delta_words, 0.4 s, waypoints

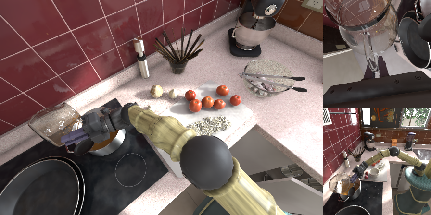R -336 442 155, -91 -2 -42, 4 99 -15, 11. Camera 1602, -5 85 52, 100 6 0

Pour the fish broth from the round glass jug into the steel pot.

R left 1 down 17 near 15 tipaway 19 ccw 2 tipright 8 close 10
